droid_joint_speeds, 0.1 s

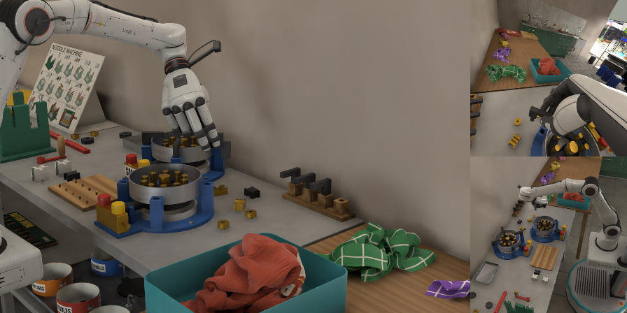R joints -3 27 81 -76 112 111, 638 -146 997, 21 -26 -94, -67 -74 6, 8, tips 21 50 176, 34 79 178, 9 80 177, -14 60 80, -31 60 73. Torso joints 437. Base. Camera -455 -1437 1513, 64 70 -31, 74 -68 -1

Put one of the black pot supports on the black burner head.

[-0.16, -0.03, 0.13, 0.02, 0.30, 0.27, 1.00, 0.000, 0.000, 0.000, 0.000, 0.000, 0.000, 0.000, 0.000, 0.000, 0.000, 0.000, 0.000, 0.000, 0.000, 0.000, 0.000, 0.000, 0.000, 0.00]
